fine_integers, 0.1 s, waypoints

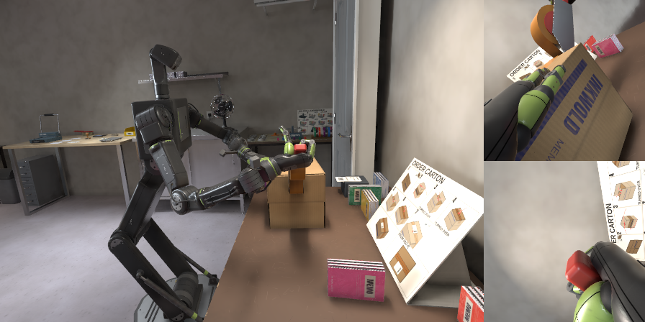R 581 -423 396, 46 46 75, 88 -37 -31, 61, tips 15 -36 106, 20 40 66, 6 39 65, -10 34 62, -21 42 65. L 434 -90 159, 31 -33 -89, -58 68 -45, 30, tips 55 -104 75, 27 -144 96, 5 -154 101, -17 -145 97, -40 -123 85. Base. Camera 425 -1283 528, -6 97 -23, 100 4 -7
58055,-42271,39640,-8170,-1193,-17736,6094,1469,-3621,10622,2033,4004,6576,556,3942,6521,-1022,3438,6179,-2117,4187,6541,43422,-8998,15883,-10119,27137,-6442,3034,5541,-10370,7489,2696,-14419,9559,453,-15390,10105,-1739,-14515,9679,-4010,-12341,8490,0,0,0

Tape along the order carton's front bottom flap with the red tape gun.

58291,-42076,42438,-7729,-565,-17658,6340,1466,-3612,10627,2098,4346,6142,556,4232,6128,-875,3859,5810,-1883,4232,6427,43297,-8749,14466,-10421,27564,-5599,1610,5551,-10414,7518,2594,-13603,10466,567,-14096,11377,-1642,-13909,10384,-3987,-12323,8416,-5,-1,-6
